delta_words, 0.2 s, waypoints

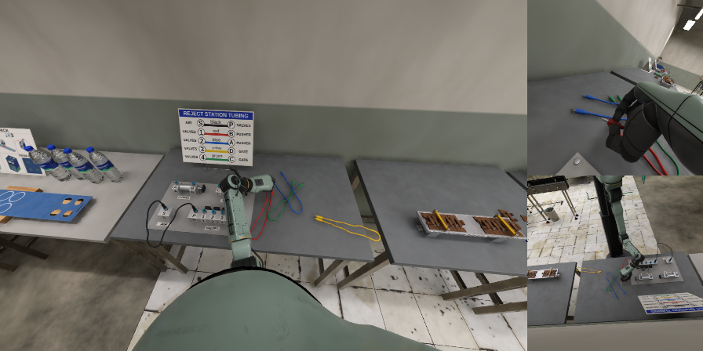R 13 742 590, 18 91 37, 95 -25 18, 0, tips 23 42 128, 25 67 131, 8 54 75, -14 52 67. Base. Head -15 48. Camera 799, 0 74 67, 100 0 0

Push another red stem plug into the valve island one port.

R right 9 up 15 near 10 tipnear 3 ccw 10 tipright 10t503522487i504479485m500500501r500500500 B500500500
